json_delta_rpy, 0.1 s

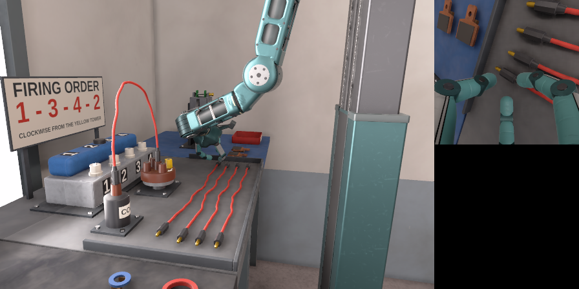R 307 -244 847, -15 -61 -78, 17 76 -63, 32, tips 0 -24 152, 21 12 152, -21 12 152. Base. Camera 98 814 1130, 19 -96 -22, -98 -19 2

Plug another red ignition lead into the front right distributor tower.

{"arm": {"position": {"x": -1.3, "y": -5.1, "z": -8.0}}}
